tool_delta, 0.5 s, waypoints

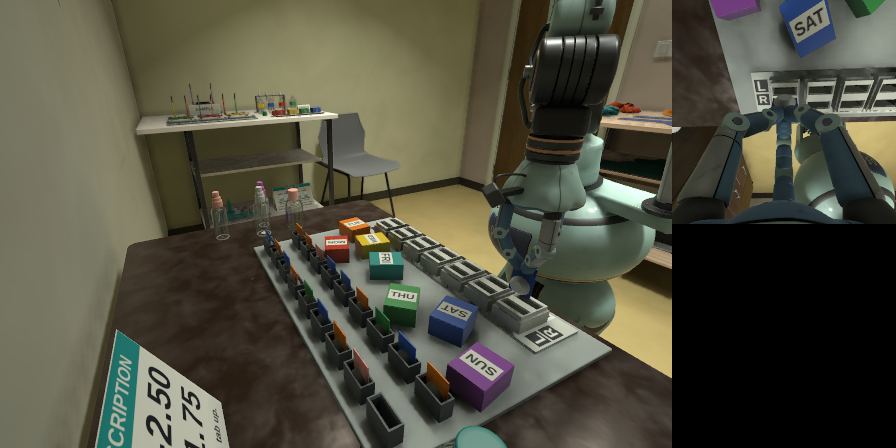R 268 254 429, -1 100 0, 11 0 99, 0, tips 0 -8 146, 6 3 146, -8 5 147. Base. Camera 376, -1 40 92, 100 3 0

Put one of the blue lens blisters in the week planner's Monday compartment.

R500500534500500500500t500508496i489495494m514491491 B499500500
